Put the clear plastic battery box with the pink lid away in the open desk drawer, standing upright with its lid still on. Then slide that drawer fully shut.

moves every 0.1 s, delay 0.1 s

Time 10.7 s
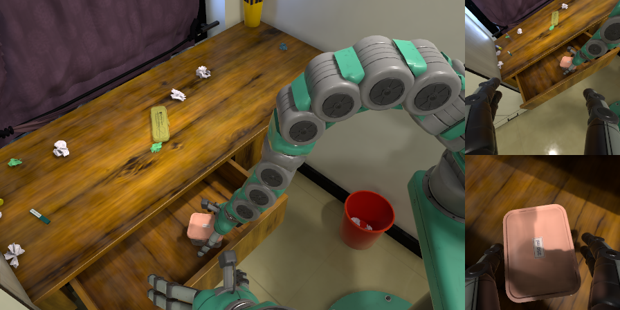C550 R481736375450586511523500597126t500427646i512570647m488570647e531615369 L486648304457567560590535526126t500575645i512426647m488426647e561566235

hold
R503495499
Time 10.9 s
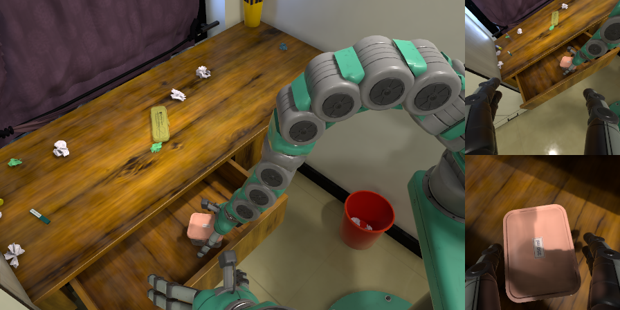C550 R481736375450586511523500597126t500425646i512573647m488573647e531615369 L486648304457567560590534526126t500575645i512426647m488426647e561566235

R508486498
R513476496500501500500
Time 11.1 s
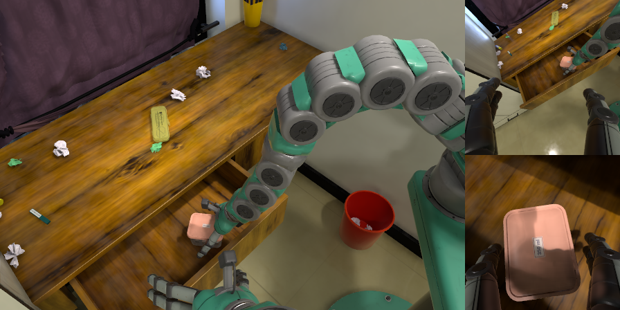C550 R482735375450586511523500597126t500425645i512574647m488574647e531614369 L486648304457567560590534526126t500575645i512426647m488426647e561566235

R517468492501502500500
R519461488501504500500
